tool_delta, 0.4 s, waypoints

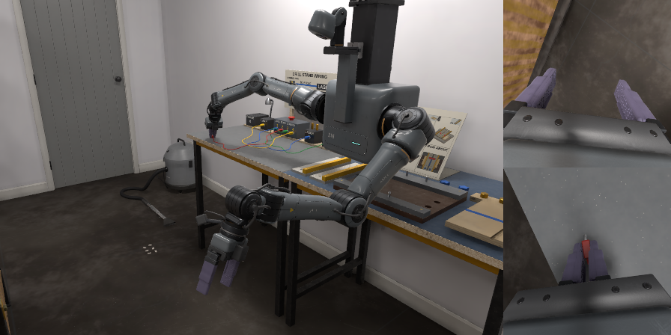R -232 508 2092, -17 86 47, 94 0 35, 12. L -85 545 731, -32 91 -27, 45 40 80, 94. Base. Camera 527, 0 32 95, 100 0 0

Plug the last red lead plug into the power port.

R521519490504513526488 B500500500
